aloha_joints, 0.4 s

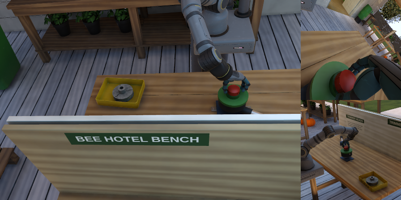R joints 38 54 51 76 -3 71 -100, 514 49 122, 1 0 -100, -22 98 0, 54, tips 12 6 104, 18 72 105, 4 72 105. Torso joints 558. Base. Camera 1263 -109 918, -65 -16 -74, -9 99 -13
[0.655, 0.944, 0.895, 1.327, -0.053, 1.242, -1.747, 0.67, 0.012, 0.006, 0.104, 0.018, 0.072, 0.105, 0.004, 0.072, 0.105, 0.558, 0.000, 0.000, 0.000]

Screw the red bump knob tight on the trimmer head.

[0.296, 1.199, 0.871, 0.767, -0.370, 1.898, -2.384, 0.54, 0.012, 0.012, 0.105, 0.018, 0.068, 0.105, 0.004, 0.067, 0.105, 0.558, 0.000, 0.000, 0.000]
